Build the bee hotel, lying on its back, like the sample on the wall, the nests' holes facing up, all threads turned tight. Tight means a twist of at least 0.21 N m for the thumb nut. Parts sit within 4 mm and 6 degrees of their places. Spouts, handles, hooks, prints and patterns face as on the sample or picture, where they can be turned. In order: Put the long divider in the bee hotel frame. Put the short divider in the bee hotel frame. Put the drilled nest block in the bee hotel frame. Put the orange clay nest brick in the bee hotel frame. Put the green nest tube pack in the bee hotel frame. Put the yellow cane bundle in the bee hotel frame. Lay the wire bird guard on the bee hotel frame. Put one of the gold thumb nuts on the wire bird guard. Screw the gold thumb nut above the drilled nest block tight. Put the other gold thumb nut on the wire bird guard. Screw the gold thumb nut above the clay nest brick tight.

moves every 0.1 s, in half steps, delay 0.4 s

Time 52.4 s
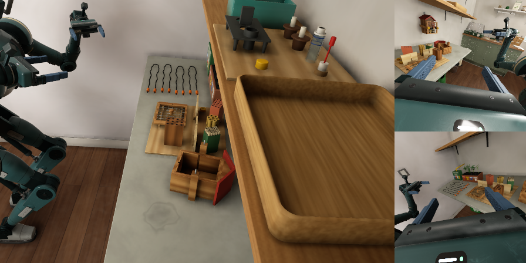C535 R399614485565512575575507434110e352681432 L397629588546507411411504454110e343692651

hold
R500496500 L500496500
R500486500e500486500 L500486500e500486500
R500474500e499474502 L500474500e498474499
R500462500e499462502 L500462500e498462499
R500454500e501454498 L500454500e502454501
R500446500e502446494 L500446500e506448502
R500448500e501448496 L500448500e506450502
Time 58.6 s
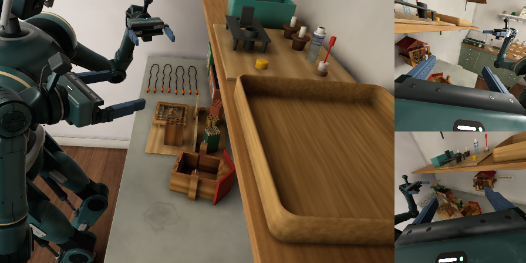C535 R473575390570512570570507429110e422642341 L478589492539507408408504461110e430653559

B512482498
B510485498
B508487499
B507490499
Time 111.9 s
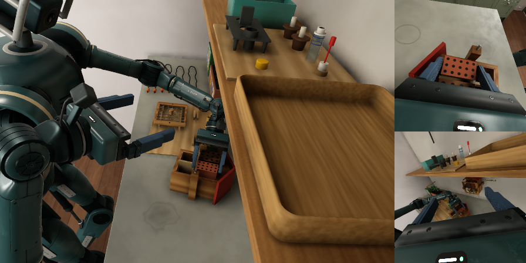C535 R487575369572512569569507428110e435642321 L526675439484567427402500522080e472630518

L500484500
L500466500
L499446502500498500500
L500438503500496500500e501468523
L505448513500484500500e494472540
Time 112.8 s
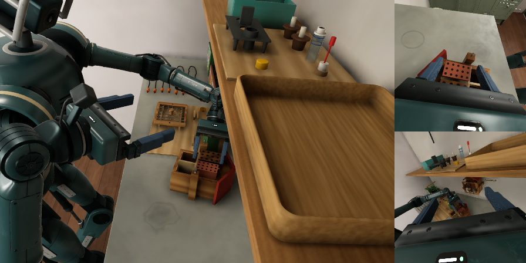C535 R488575369572512569569507428110e435642321 L527664440486567427402500519080e472626521

L508502530502464501500
L508500530503464500500
L508502530503462500500
L510502531502462501500
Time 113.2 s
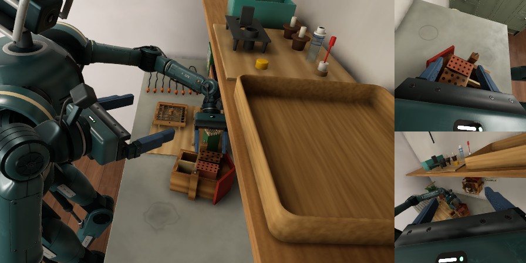C535 R488575369572512569569507428110e435642321 L529662446507568427400500490071e467622535

L510502531502464501500
L509500533502464501500
L507502532502464501500
L507502532500464500500
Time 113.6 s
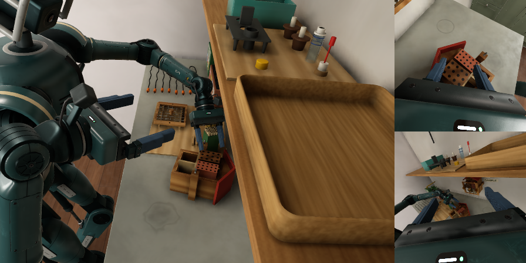C535 R487575369572512569569507428110e435642321 L531662453527569433407500463065e463619543

L507502532500462503500
L506500533500462503500
L506502533502464501500
L508504535502464501500
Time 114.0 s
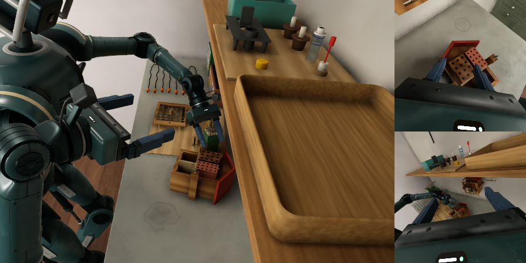C535 R487575369572512569569507428110e435642321 L532662460543570443420501440065e460615548

L508502535500462503500e498496503
L506500533500462503500
L506500533500462500500
L505502535499462502500
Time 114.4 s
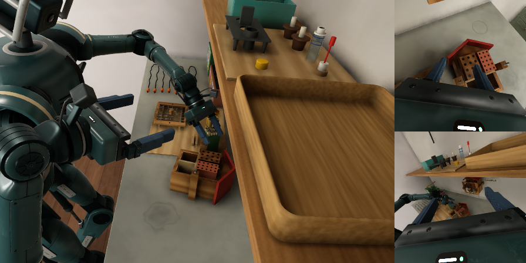C535 R487575369572512569569507428110e435642321 L534663467556571457439501421065e458614550

L502502536500462503500
L505500535500464503500
L503502534500464503500
L503504534500464503500
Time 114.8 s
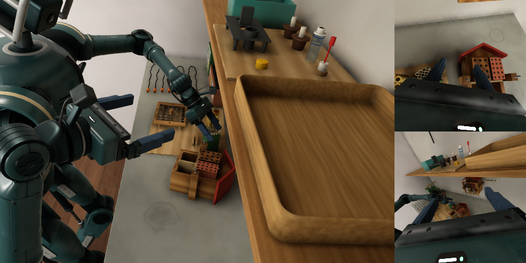C535 R488575369572512569569507428110e435642321 L535663474564572474463500407065e458615551

L501502533500464500500
L502502536500462500500
L500502534500462503500
L501502533500464503500e511494488
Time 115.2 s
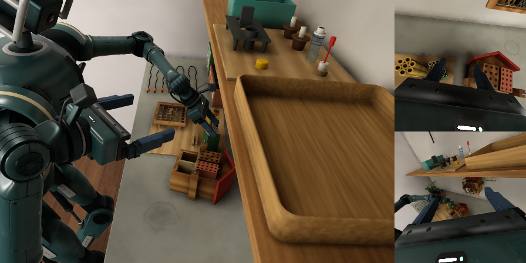C535 R488575369572512569569507427110e435642321 L535663482567574493489500401065e459616549

L500502532499466502500
L500502524499474502500
L499502519499480502500
L501500513500486503500
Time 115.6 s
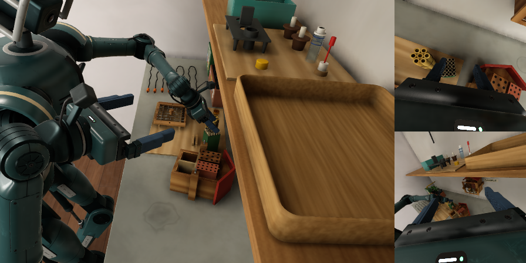C535 R488575369572512569569507427110e435642321 L536664489566574511517500401065e461616547

L500500510502492501500
L501500506500494500500
hold
L500500500
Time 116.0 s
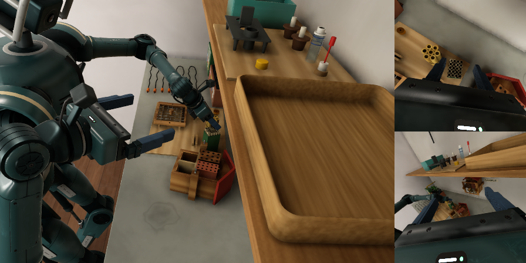C535 R488575370572512569569507427110e435642321 L536664494562575521533500405065e462616545

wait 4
L499514502
L500528503499498502500
L500544503
L500550503
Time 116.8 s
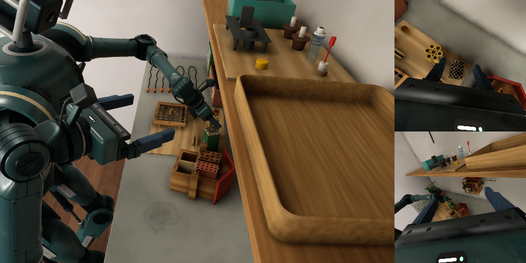C535 R488575369572512569569507428110e435642321 L536664494562575523535500406065e462617545

L500546500
L500532500
L500516500
L500506500
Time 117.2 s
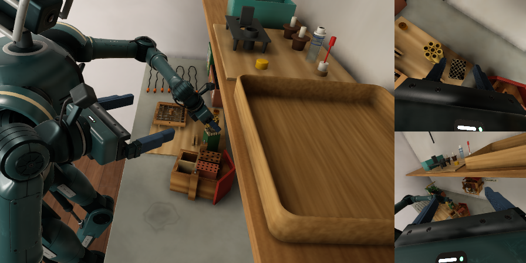C535 R488575369572512569569507428110e435642321 L536671495561576523536500407065e462620545

hold
L500500500500500500497
L500500500500500500496
hold
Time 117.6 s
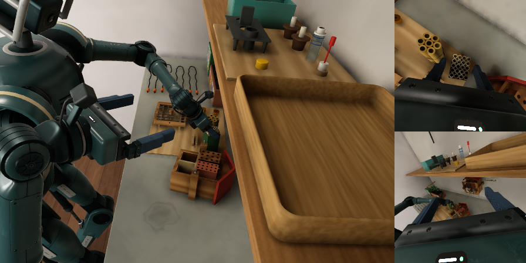C535 R488575369572512569569507428110e435642321 L536677495561576523536500407065e461623544

L500500500500500500497
hold
L500500500500500500497
hold
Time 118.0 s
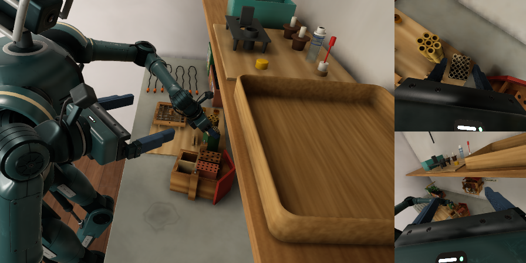C535 R488575369572512569569507427110e435642321 L536677495561576523536500407061e461623544

L500500500500500500497
hold
L500500500500500500497
hold
